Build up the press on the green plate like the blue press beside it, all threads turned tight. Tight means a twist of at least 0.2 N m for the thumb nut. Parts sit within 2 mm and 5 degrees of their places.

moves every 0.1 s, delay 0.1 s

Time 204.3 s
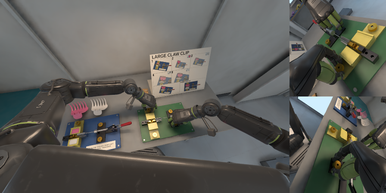C556 R547642293499600501400499496020t514528625i525560626m507566625r490543556l478542551e626581245 L508642316500600500401500515021t516472624i524436626m505435625r490457556l478459551e413578303 E505556

R499498502500454500500t500480500i499524499m500522499r500497503l501498503 L499499498500474500500t500521500i500477499m500479500r500502504l500501504
R498498500499461501500t501476500i499533498m500525500r500498506l501498505 L500499499501478499500t500524500i500475500m501477501r500503505l500501503
R497498498498480503500i499522499m500517499r500499505l500499503 L502499499501488496500t500518500i500483500m501483500r500501506l501501505
R497497496498495504500i499509500m500506500 L503498499501497495500
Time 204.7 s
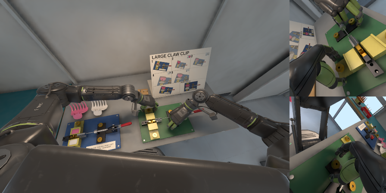C556 R547643293499600500416499445059t514511625i524583625m507585625r490540560l479540554e618586258 L508643315501600500401501483059t515490625i524415625m506416625r490459559l478460554e410580300 E505556

R497497497497500504500t501498500m500501500r500500502l500500502 L503498499501500495500r500499504l500500503
R498498498497500504500r500500502 L503497500501500495500r500500502l500500502
R498498498497500504500i500499500r500500502 L502498500501500495500r500500502
R498497498497500504500r500500502l500500502 L501498500501500495500r500501501l501500501
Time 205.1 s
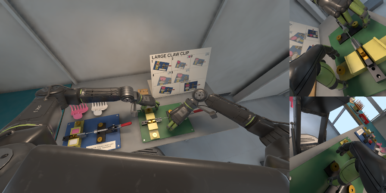C556 R545642292492600495420491441075t515502625i523592625m507592625r490541564l478539557e617587259 L510642316509600502402509480076t515499624i524408626m506408625r490459565l478460558e408582299 E505556

R498497498497500504500r500500502 L501498499501500494500r500501501l501500501
R497497498497500504500 L501497499501500494500
R497497498497500504500l501500501 L501497499501500495500
R498497498497500504500 L502497500501500495500
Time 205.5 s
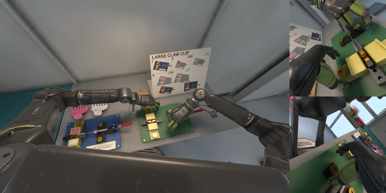C556 R544641291486599490420483442075t515502625i523592625m507592625r490540566l478539559e617588259 L511641316517598503403517481076t515499624i524408626m506408625r490460566l479460559e406583296 E505556

R499497498497500504500 L502497500502500495500
R498497498497500504500 L501497500502500495500
R498497498497500505500 L501497499501500495500
R498498499497500504500 L501497499500500495500
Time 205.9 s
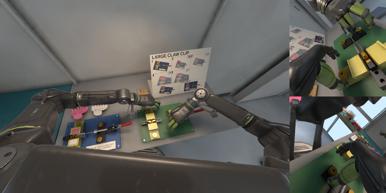C556 R543640291480597486422475443075t515502625i523592625m507592625r490541566l479539559e617588258 L512640316524597505405525481076t515499624i524408626m506408625r490460566l479460559e404584295 E505556

R498498499 L501498499
hold
hold
L500499499
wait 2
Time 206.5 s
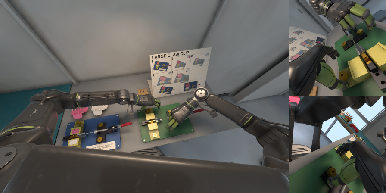C556 R543640290477596484423472443075t515502625i523592625m507592625r490541566l479539559e616589258 L512640316527596505406528481076t515499624i524408626m506408625r490460566l479460559e404585294 E505556

R498499491 L504499506
R497499484 L509499512
R494500484 L512499511
R490501486 L514500506t499497500
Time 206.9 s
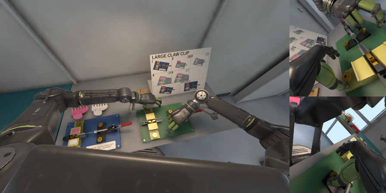C556 R542640287478596484422472443078t515499624i523592625m507592625r490541566l479539559e618589256 L515640320527596505406528481079t516502624i524408626m506408625r490460566l479460559e406584296 E505556

R486501490t499505500e499502502 L515500501t500493501
R485500495t497507500 L515500497t502492501
R486499500t495507500 L512500492t505492501
R487499504t493506500 L508500488t507493501
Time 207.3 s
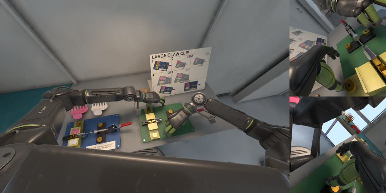C556 R538640283478596483422472444077t521500624i523592625m507592625r490541566l479539559e617589256 L521640321527596505406528482077t509500624i524408626m506408625r490460566l479460559e411586298 E505556

R490499509t490504500 L502500486t509496501
R494499512t489500500 L497500485t509500501
R500499514 L492500487t508504500
R506499513t493493499 L488500491t505506500
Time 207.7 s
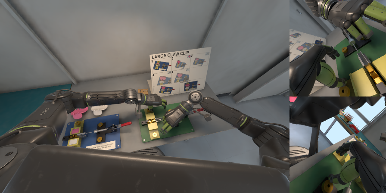C556 R534640287477596483422472444067t514510625i523592625m507592625r490541566l479539559e615591260 L522640316527596505406528482068t517491625i524408626m506408625r490460566l479460559e412588297 E505556

R510499510t497490499 L486499496t501507499
R513499506t500489499 L486498500t498507499
R514499500t503489499 L489498505t496507499
R512499495t506493500 L492498508t494505500
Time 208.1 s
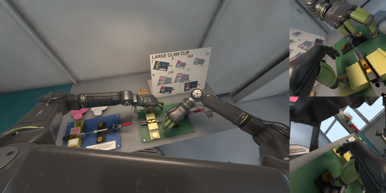C556 R538639290477596484423472443073t507504624i523592625m507592625r490541566l479539559e615590260 L517640314528596505406528481073t522496624i524408626m506408625r490460566l479460559e407588295 E505556

R508499490t507496500 L496499511t493503500e500489507
R503499488t507500501 L501499512t492500500
R497500487t506502501 L507499510t493497500
R493500488t506505501 L511499506501501500500t495495501
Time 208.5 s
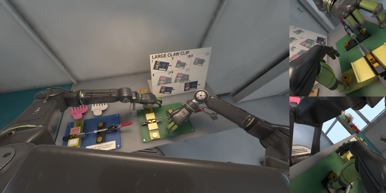C556 R542639287478596484422472443083t513494623i523592625m507592625r490541566l479539559e618588257 L515640319527596505406527481081t516505624i524408626m506408625r490460566l479460559e407584296 E505556

R489500490t504508501 L513499502t497493501
R486501493t500509501 L514500497t501492501
R485500498t498509501 L511500493t504493501
R486499504t495508501 L508500489t505495501
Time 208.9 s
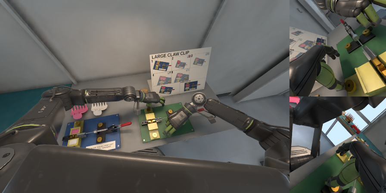C556 R537640283478596483422472443078t521499624i523592625m507592625r490541566l479539559e617589256 L520640320527596505406528482075t510498624i524408626m506408625r490460566l479460559e411585299 E505556

R490499510t493506500 L503499487t506498500
R494499513t491503500 L498499486t508500500
R500499514t490498499 L492500488t508503500
R505498514t491493499 L488500490t507507500
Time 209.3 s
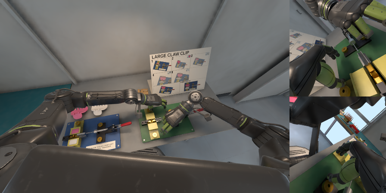C556 R535640286478596483422472444066t520511625i523592625m507592625r490541566l479539559e614591259 L522640317527596506406528482067t512491624i524408626m506408625r490460566l479460559e412588298 E505556

R510498511t494489499 L485500495t505510500
R513499506t498486499 L485500500t501511499
R513499500t502486499 L487500505t497512499
R512500495t505487500 L490499509t494509499
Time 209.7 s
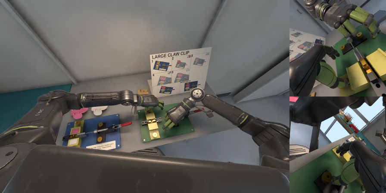C556 R539639290477596484423472443071t507506624i523592625m507592625r490541566l479539559e615590260 L517640315527596505406528482074t522497624i524408626m506408625r490460566l479460559e408587295 E505556

R509500491t508492500 L496498511t493505499
R505500488t510497501 L501498511t493501500
R498499487t508502501e505496495 L507500509t495498500
R493500488t506504501 L511500506t496495501
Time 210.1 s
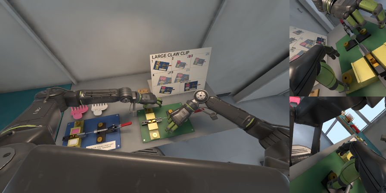C556 R542639286478596484423472443083t514494623i523592625m507592625r490541566l479539559e617589257 L515639320527596505406528481082t515505623i524408626m506408625r490460566l479460559e407584296 E505556

R489500492t503506501 L512500502t499494501
R487500495t500507501 L513500498t502493501
R487500499t497509501 L511500493t504492501
R487500504t494508501 L509500488t506491501
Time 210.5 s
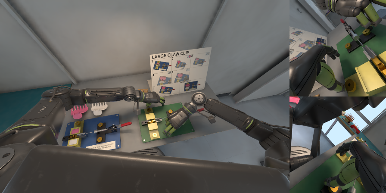C556 R537640283478596483422472444080t523497624i523592625m507592625r490541566l479539559e617589256 L520640321527596506406527482080t508503623i524408626m506408625r490460566l479460559e411585299 E505556

R491499509t491507500 L504500485t508493501
R495499512t489504500 L498500485t510497501
R500498513t489499499 L491500487t509502501
R505498514t490494499 L488500490t508505501
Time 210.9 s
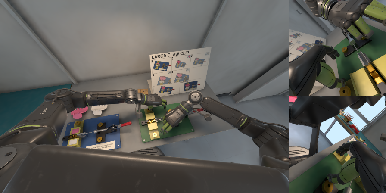C556 R534640286477596483422472444067t520510625i523592625m507592625r490541566l479539559e614591260 L522640317527596506406528482068t512491624i524408626m506408625r490460566l479460559e412588298 E505556

R510499511t493491499 L486499496t504508500
R513499506t497488499 L485499500t500509499
R514499501t501487499 L487499504t497509499
R513499496t505489500 L491499508t494508499
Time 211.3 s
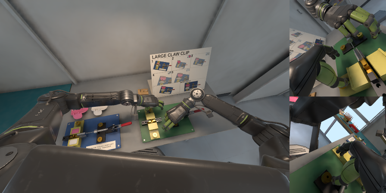C556 R538639290477596484423472443071t506506624i523592625m507592625r490541566l479539559e615590260 L517639315527596505406528482072t523495625i524408626m506408625r490460566l479460559e408587295 E505556

R510500490t508492500 L496499511t492506499
R505500487t509497501 L501499511t491501500e504491508
R498500487t508501501 L506499510t493498500
R493500488t507504501 L510499508t493495500
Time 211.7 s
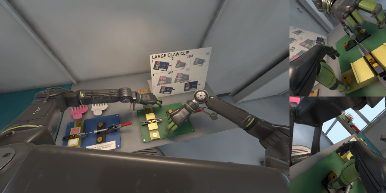C556 R542639286478596484423472443084t513493623i523592625m507592625r490541566l479539559e618589257 L515640319527596505406527481083t517506624i524408626m506408625r490460566l479460559e407584297 E505556

R489500491t504507501 L513500502t497493501
R487500494t501509501 L514500497t500493501
R486500499t498510501 L511500493t503493501
R487500504t495509501 L508500489t506493501
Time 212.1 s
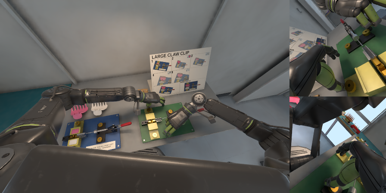C556 R537640283478596483422472444080t522497624i523592625m507592625r490541566l479539559e617590256 L520640321527596505406527482078t508501623i524408626m506408625r490460566l479460559e411585299 E505556

R490499509t492507500 L503500486t508495501
R494499513t490503500 L498500485t509498501
R500498514t490499499 L492500488t510503501
R506498514t491494499 L488500490t508506500
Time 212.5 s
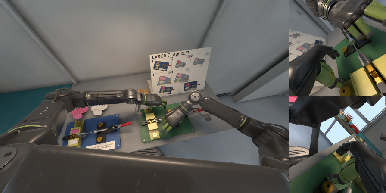C556 R534640286477596483422472444066t518511625i523592625m507592625r490541566l479539559e614591259 L522640316527596506406528482067t513490625i524408626m506408625r490460566l479460559e412587298 E505556

R510498511t494491499 L485500495t504508500
R513499507t497488500 L485499500t501510499
R515499501t501487500 L486499505t497509499
R515499497t505487500 L488499508t494508499
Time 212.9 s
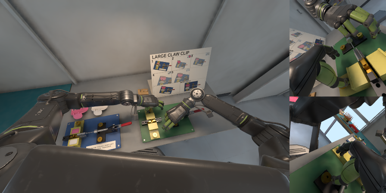C556 R538639290477596484423472443070t507507624i523592625m507592625r490541566l479539559e615591260 L517640315527596505406528482073t523496625i524408626m506408625r490460566l479460559e408587296 E505556

R513500496t509490500e508492495 L490499508t493505499
R510500497t510496500 L493499505t493502500
R505499499t505502500 Lt497498500
Rt501505500 L498499500t499496500
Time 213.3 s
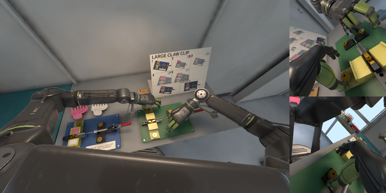C556 R543639289477596484423472443081t514496624i523592625m507592625r490541566l479539559e617588258 L513640318527596505406528482079t516502624i524408626m506408625r490460566l479460559e405583296 E505556

Lt500496500
Rt499503500 L499499499
R500499499
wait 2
L499499498
hold
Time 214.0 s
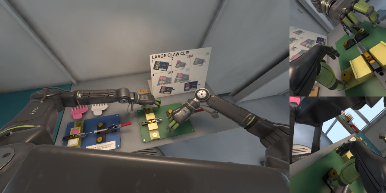C556 R543639289477596484423472443076t515501624i523592625m507592625r490541566l479539559e618588258 L513639318527596505406528482075t515499624i524408626m506408625r490460566l479460559e404583296 E505556

hold
hold
R497500494 L504500503
R495501489 L508501506
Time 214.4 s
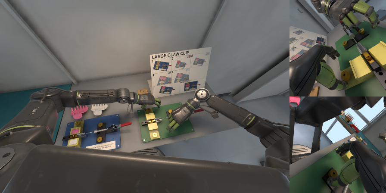C556 R543639289477596484422472443076t515501624i523592625m507592625r490541566l479539559e618588258 L513640318527596505406528482075t515499624i524408626m506408625r490460566l479460559e404583295 E505556

R493501487 L511501506
R489500488t500502501 L514500504t501498501
R486500491 L515499501
R485500494t497505501 L515499497t504495501
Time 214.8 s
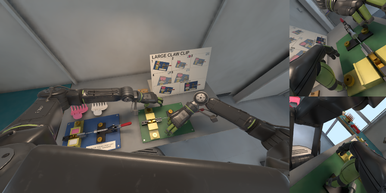C556 R540640284478596484422473444080t518497624i523592625m507592625r490541566l479539559e618588256 L517640321527596505405527482080t511503623i524408626m506408625r490460566l479460559e409584298 E505556

R485500499t495507501 L512500492t506492501
R487500504t493506500 L509500488t509492502
R491499509t490506500 L504500485t511494501
R495498512t489501499 L498500485t512499501
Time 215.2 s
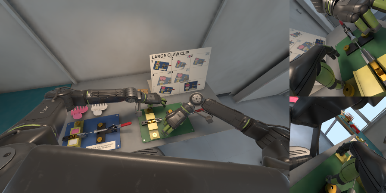C556 R535640284478596483422472444071t520506625i523592625m507592625r490541566l479539559e616590258 L522640318527596506406528483070t510493625i524408626m506408625r490460566l479460559e412586299 E505556

R500498514t490497499 L491500488t509503500
R505499514t493493499 L488499492t504505500
R510499510t496491499 L487498496t500505500
R513498505t501491499 L487498500t498505500
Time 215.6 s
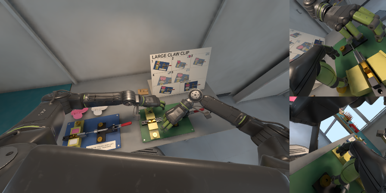C556 R536640289477596484422472443069t509508624i523592625m507592625r490541566l479539559e614591261 L519640314527596505406528482071t522494625i524408626m506408625r490460566l479460559e410588296 E505556

R513498499t503493500 L489499504t495505499
R511499494t506494500 L492499508t494504499
R507499490t507497501 L496498510t493502499
R503499488t507500501 L501498511t492499500e505491508
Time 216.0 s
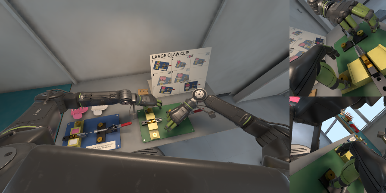C556 R541640289477596484423472443079t508498623i523592625m507592625r490541566l479539559e616589259 L515640316527596505406528481077t521500624i524408626m506408625r490460566l479460559e406586295 E505556

R497500487t506503501 L507499510t492497500e509494509
R493500488t505507501 L512499508t493495500e512499508
R489500490t503509501 L515500503t496493500e513503506
R486501493t500510501 L515499498t500493501
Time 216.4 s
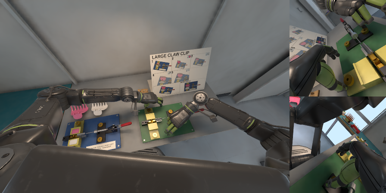C556 R540640284478596484422473443082t519495624i523592625m507592625r490541566l479539559e618589256 L517641321527596505406527481079t510502623i524408626m506408625r490460566l479460559e409584298 E505556

R485500499t497510501 L512499492t504494501
R486499505t495508501 L509499488t506495501
R490499510t493505500 L504499486t508496501
R495499512t491501500 L499500486t510500501
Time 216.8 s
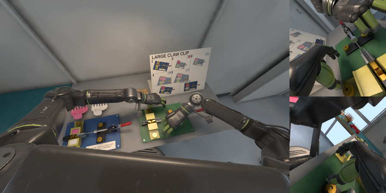C556 R535641284478596483422472444070t521507625i523592625m507592625r490541566l479539559e615591257 L522641318527596506406528482070t508493624i524408626m506408625r490460566l479460559e412586299 E505556

R501498513t491497499 L493500487t510504501
R505498513t493493499 L489500489t509508500
R510498511t495490499 L486500495t506510500
R513499507t498487499 L485499500t501511499
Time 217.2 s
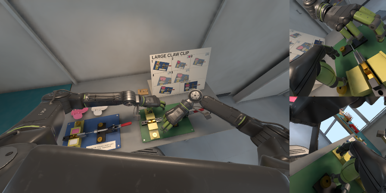C556 R536640289477596483423472443064t511513624i523592625m507592625r490541566l479539559e614592260 L519640314527596505406528482069t520492625i524408626m506408625r490460566l479460559e410588297 E505556

R514499501t502485499 L488498505t498509499
R513500496t505485499 L493498508t496506499
R510500490t509488500 L498499510t495503500
R505500487t510495500 L503499509t495500500
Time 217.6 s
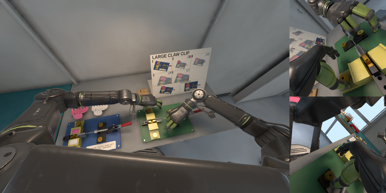C556 R541640289478596484423472443080t508497623i523592625m507592625r490541566l479539559e616590259 L515640317527596505406528481080t519503624i524408626m506408625r490460566l479460559e406585295 E505556

R498499487t508500501 L507499508t496497500
R493500489t505503501 L510500506t497494501
R489500492t502505501 L513500503t498492501
R488500495t500507501 L515500498t500491501
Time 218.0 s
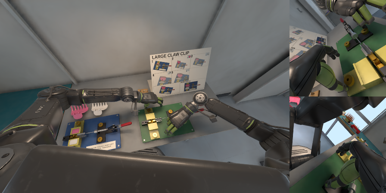C556 R540640284478596484422472443084t520493623i523592625m507592625r490541566l479539559e618589256 L518641321527596505406527482082t512505623i524408626m506408625r490460566l479460559e409584298 E505556

R488500499t497508501 L513500492t503490501
R487500504t494509501 L510500488t506490501
R490499509t492506500e493502512 L504499485t509493501
R494499512t490505500 L498500485t510498501
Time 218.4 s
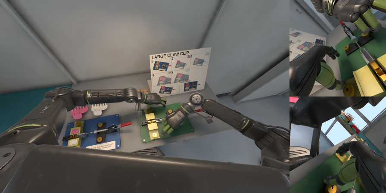C556 R535641284478596483422472444075t526502624i523592625m507592625r490541566l479539559e615591257 L522641319527596506406528482070t509494624i524408626m506408625r490460566l479460559e412586299 E505556

R499498515t488500500 L491500488t508502501
R505499515t485496500 L488499492t505504500
R510499513t485491499 L487499497t502506500
R513500508t487485498 L487499501t499506500
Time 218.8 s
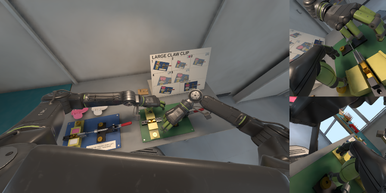C556 R535640288477596483422472444062t520515625i523592625m507592625r490541566l479539559e614591261 L520640315527596505406528482069t520492625i524408626m506408625r490460566l479460559e410588297 E505556

R515499502t495483498 L489498505t497506500
R513499495t501487499 L493497508t494505500
R508499490t504492500 L497498510t493503499
R503500488t505497500 L501499511t491501499
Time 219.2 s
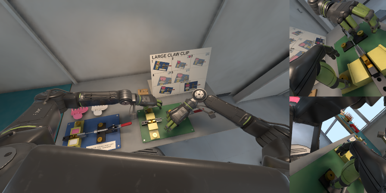C556 R541640289477596484422472443080t506497623i523592625m507592625r490541566l479539559e616589259 L515640316527596505406528481078t522501625i524408626m506408625r490460566l479460559e406585295 E505556

R498500488t507501501 L507499511t491498500
R493500488t507504501 L512499508t493495500
R489500489t508507502 L514499502t496493500e513500508
R485501489t509511502 L514499497t500492501
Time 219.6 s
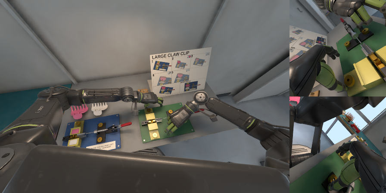C556 R541640285478596485422473443087t509490622i523592625m507592625r490541566l479539559e618589255 L518641320527596505406527481080t511503623i524408626m506408625r490460566l479460559e409584297 E505556

R483501492t509515502 L511499492t503493501
R482500496t507520502 L507499488t505495501
R483500500t504524502 L501499486t506498501
R487499508t496519501 L496499486t507501501
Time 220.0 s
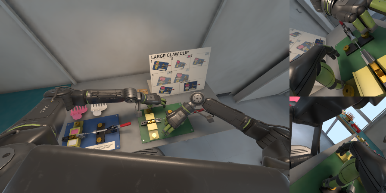C556 R536641284479596484422473443082t527495623i523592625m507592625r490541566l479539559e615590257 L521640318527596505406527482070t510494624i524408626m506408625r490460566l479460559e411585299 E505556

R495498512t491515501 L492500489t506504500
R499497513t487515501 L489500493t504506500
R503496512t484512501 L486499497t502508499
R506496510t480508501 L485499501t499509499
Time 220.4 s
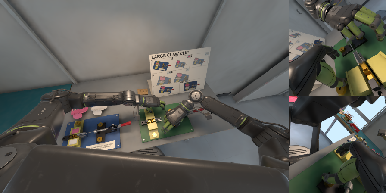C556 R536641288479596483422472444073t535504623i523592625m507592625r490541566l479539559e614591260 L519640315527596505406528482068t518491625i524408626m506408625r490460566l479460559e409587297 E505556

R508495506t478504501 L486498505t497508499
R510495504t476499500 L488498508t496507499
R510495504t476494500 L490499509t495504499
R508496504t475490499 L493499507t497500500
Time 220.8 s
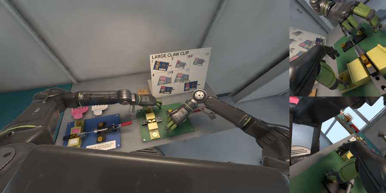C556 R542640288477596482422471445060t526517624i523592625m507592625r490541566l479539559e616590259 L514640317527596505406528482078t517501624i524408626m506408625r490460566l479460559e406584296 E505556

R505498505t472485498 Lt499497500
Rt473482496 L498499501t500496501
Rt474479495
Rt474477494
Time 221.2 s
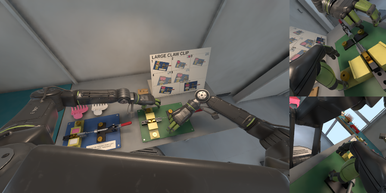C556 R544640288478596482422472444064t516513625i523592625m507592625r490541566l479539559e617589258 L512640318527596505406528482076t515499624i524408626m506408625r490460566l479460559e404582297 E505556

Rt483486495
Rt511499502
Rt518506505
R499498498t519507504
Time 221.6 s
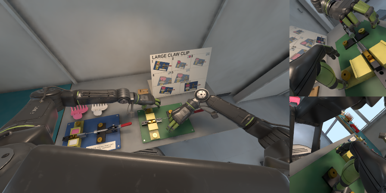C556 R543640289478596483422472443083t496494620i523592625m507592625r490541566l479539559e617589257 L513640317527596505406528482075t515498625i524408626m506408625r490460566l479460559e405582296 E505556

Rt510505502
hold
hold
R499500500
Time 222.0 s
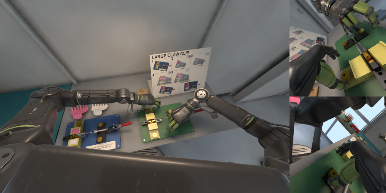C556 R543640289478596484422472443075t514502624i523592625m507592625r490541566l479539559e617589257 L513640318527596505406528482075t515498625i524408626m506408625r490460566l479460559e404582296 E505556

L502499501
L506500504
L509501506
L512500506
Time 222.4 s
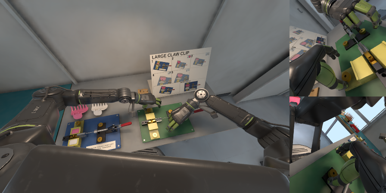C556 R543640289478596484422472443075t515502624i523592625m507592625r490541566l479539559e617589258 L514640319527596505406527482077t515501624i524408626m506408625r490460566l479460559e406582297 E505556

L514500503
L515500499t501493501
L515500494t503491501
L512501490t506490501
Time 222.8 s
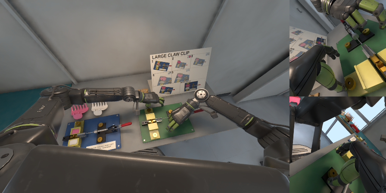C556 R543640289478596483422472443075t515502624i523592625m507592625r490541566l479539559e617589257 L519641321527596506406527482081t510504623i524408626m506408625r490460566l479460559e411584299 E505556

L507500486t509491501
L501500484t511496501
L495500485t510501501
L490499489t506504500
